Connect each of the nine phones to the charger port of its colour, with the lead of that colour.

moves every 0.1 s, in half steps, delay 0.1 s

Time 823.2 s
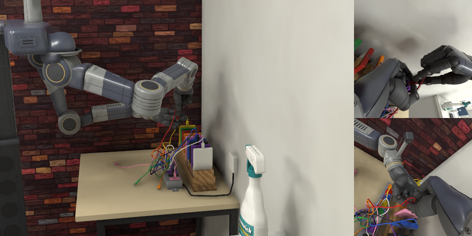C515 R500615712496600507495493600000t515539624i517554626m507544572r490540564l479539558e475577612 L500621709531499405407479470001t517465606i519444608m507455563r490458556l478458551e384630732

Rm500500497r500500497l501500498
Rm500500497r500500497l500500498 Lr500499500
Lt501496498i501504497m500501503r500500502l500501501
Rm500500497r500500497l500500498 Lt501501500i500498499m500502507r500502506l501502505
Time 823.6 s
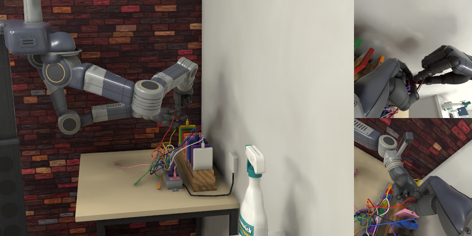C515 R500615712495600507495493600000t515539625i517554626m507544568r491540561l479540555e475577612 L500621709531499405407479470001t517465606i519444608m507455563r490458556l478458551e384630732

Lt500504501i499493499m500500508r500502505l500501506
Rm500500497r499501498l500501498 Lt501505501i499493500m500501508r500501507l501502507
Lt500504500i499494500m500500506
Rt502512496i502488496m500501498r499501499l500501498 Li499498501r500500504
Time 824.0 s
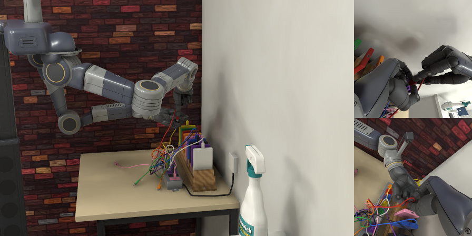C515 R500615712495600507495493600000t514539625i517554626m507544565r491540558l479540553e475577612 L500621709530499405407479470007t517469607i518438607m507456571r490460562l478460557e384630732

Rt501508497i501492497r500501499l500501499 Lt500500499
Rt501507498i501493498m500501500r500502500 Lt500499500i500501500
Rm500500502r500501501l500500501
Rl500499502
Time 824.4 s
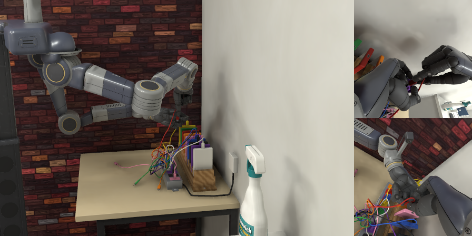C515 R500615712495600507495493600000t514539625i517554626m507545564r490541557l478541551e475577612 L500621709530499405407479470009t517470606i517436608m507456575r490460566l479461559e384630732

Rm500499502r500500501
hold
hold
L496500505
L494502508
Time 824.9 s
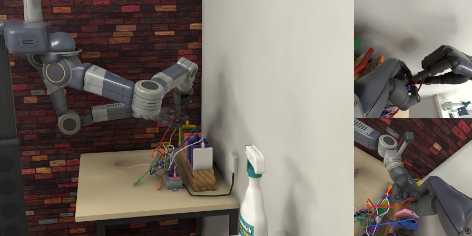C515 R500615712495600507495493600000t514539625i517554626m507544566r490542559l478540553e475577612 L500621709530499405407479470008t517469606i518436608m507456575r490460566l479461559e384630732

Rm500500501r500500501l501500501 L490504517
L486506524
L483506532
L482504533
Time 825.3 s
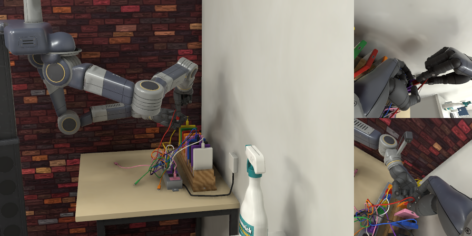C515 R500615712495600507495493600000t514539625i517554626m507544567r490542559l479540554e475577612 L498622712530499405407479470008t517469606i518436608m507456575r490460566l479461559e383630732

L485502522
hold
hold
L498498499
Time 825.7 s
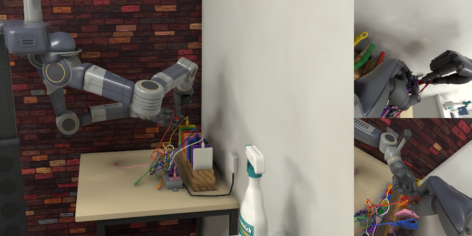C515 R500615712495600507495493600000t514539625i517554626m507544567r490542560l479540554e475577612 L496623717531499405407479470008t517469606i518436608m507456575r490460566l479461559e382630732

L494496499499502502500
L474486499493510519500
L454476498486518538500
L450476498483514541500
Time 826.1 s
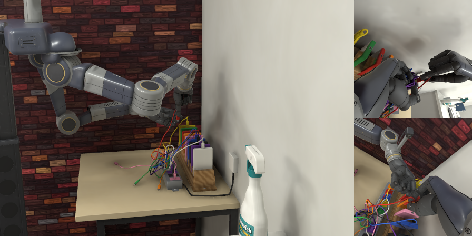C515 R500615712495600507495493600000t514539625i517554626m507544567r490542560l479540554e475577612 L492621716526498403408469476008t517469606i518436608m507456575r490460566l479461559e382630733

L455482496480506537500
L461488494480504537500
R498498499501502498500 L466490493479502539500
R499498502499504497500 L472496493480500541500
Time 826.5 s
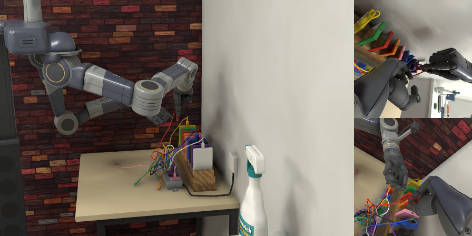C515 R500615712496600507495493600000t514539625i517554626m507544567r490542560l479540554e475577612 L483618715523491403420441487008t517469606i518436608m507456575r490460566l479461559e380631734

R501498503499508497500 L477500493482500542500
R506498510500510496500 L481500493484500543500
R511500519500510496500 L484502492484498543500
R510504534500510496500 L486504491486496542500
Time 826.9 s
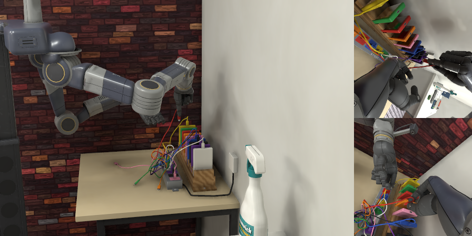C515 R501615713498600507500493600000t514539625i517554626m507544567r490542560l479540554e475577612 L479618714527486405441420495008t517469606i518436608m507456575r490460566l479461559e380630734

R511508547500512496500 L488504492488496543500
R512514554500512496500 L490506493488496543500
R514520560500510496500e510496554 L493508492490494544500
R519524562502510496500e508494557 L495508491490494544500
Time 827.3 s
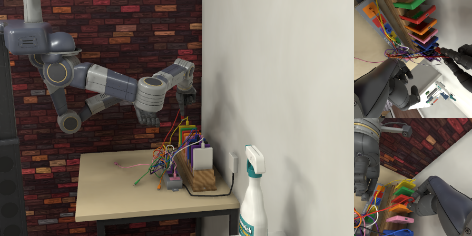C515 R504618724502600507509493599000t514539625i517554626m507544567r490542560l479540554e477576620 L477619712535488407474404503008t517469606i518436608m507456575r490460566l479461559e383630735

R524526560503510495500e505500560 L497510492488494543500
R525530545501510494500 L502514492488492543500
R521530530500510496500t501509497i500491497 L506518492488490543500
R517526519500510496500i501491497m500500499r500500499l500500499 L511520492489488541500
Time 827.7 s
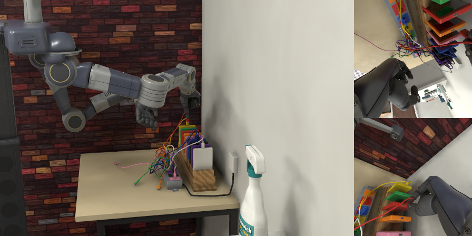C515 R510624735505600507516493598000t514539625i517554626m507544567r490542560l479540554e478576632 L478622711544493410506401511008t517469606i518436608m507456575r490460566l479461559e388628736

R512526512500510496500 L517524493491488538500
R506522505 L526528492492490530500
R499520502501502498500m500500499r500500499 L529528494496492522500
L519518498498496513500
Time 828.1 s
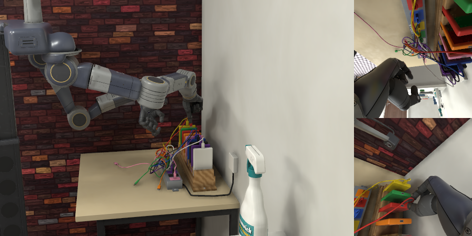C515 R513630737507600506521492597000t514539625i517554626m507544566r490542559l478540553e478578636 L483628709552500415530406519008t517469606i518436608m507456575r490460566l479461559e393626736

R496502498
hold
L496498498500500500500
hold
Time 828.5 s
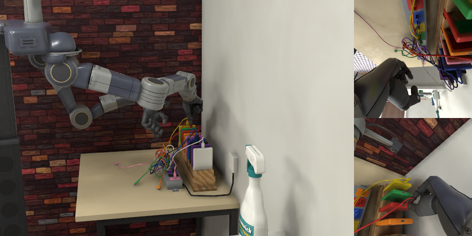C515 R513631737508599506521492597000t514539625i517554626m507544566r490542558l478540553e477579636 L485630709553501415533408519008t517469606i518436608m507456575r490460566l479461559e395625736

hold
R500502500503498508500
R503504499506498516500
R501504498502498514500
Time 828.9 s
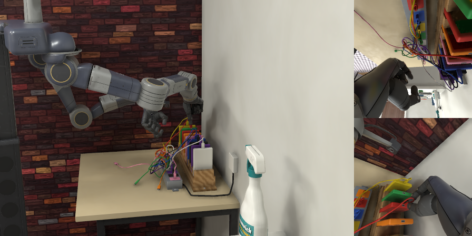C515 R513631738504600508521492597000t514539625i517554626m507544566r490542558l478540553e477579636 L485630709553501415534408519008t517469606i518436608m507456575r490460566l479461559e395625736

R500504500
hold
hold
hold
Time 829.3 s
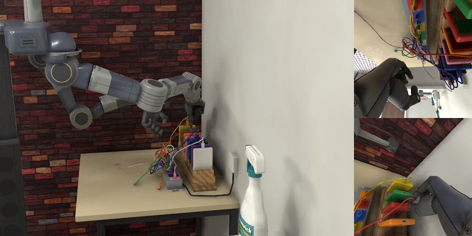C515 R513632738499600508520492598000t514539625i517554626m507544566r490542558l478540553e477581638 L485630709553501415534408519008t517469606i518436608m507456575r490460566l479461559e395625736

hold
R495498497502498496500
R492498498501498494500
R494500499
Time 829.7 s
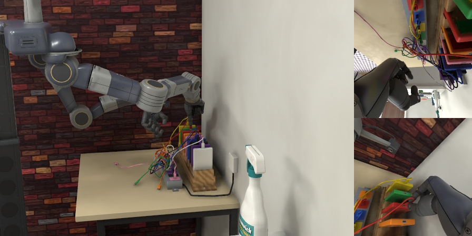C515 R513632738501600509519491598000t514539625i517554626m507544566r490542558l478540553e477581637 L485630709553501415534408519008t517469606i518436608m507456575r490460566l479461559e395625736

R496502498
hold
R498504499
hold
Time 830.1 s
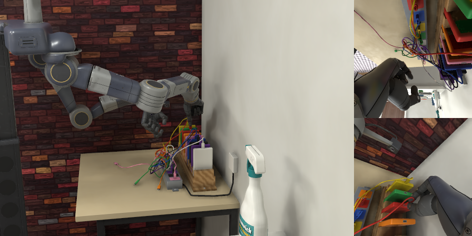C515 R513632737502600509519491598000t514539625i517554626m507544566r490542558l478540553e477581636 L485630709553501415534408519008t517469606i518436608m507456575r490460566l479461559e395625736

hold
R496502498502500496500t502512496i501488496m500501499r500501499l500501499
R496504498503500495500t502514496i502487495m500501498r500501498
R496506498505500494500i502486495l500501498
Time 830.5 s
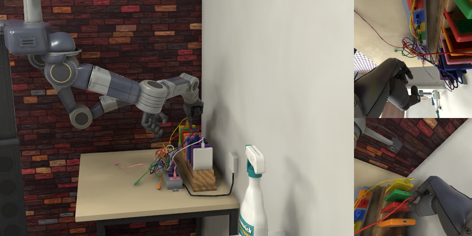C515 R512633738503599510519490598000t514539625i516554626m507544565r490542558l478541553e477582636 L485630709553501415534408519008t517469606i518436608m507456575r490460566l479461559e395625736

R496506498504500495500m500500498
R496508498502500496500
R499508497500500496500t503514495
hold
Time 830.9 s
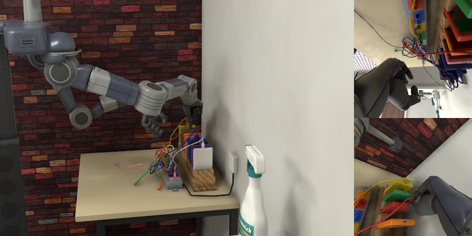C515 R512633737507599512519487597000t513539625i516554626m507545563r490543556l478542551e476583634 L485630709553501415534408519008t517469606i518436608m507456575r490460566l479461559e395625736

R498508499
hold
hold
hold
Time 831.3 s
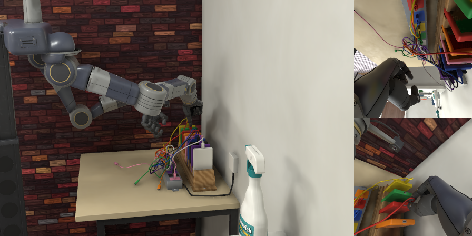C515 R513633737508599512519486597000t513540625i516554626m507545563r490543556l478542551e476583634 L485630709553501415533408519008t517469606i518436608m507456575r490460566l479461559e395625736

R498510499499500497500
Rt503515495i503485494
R497512496
hold
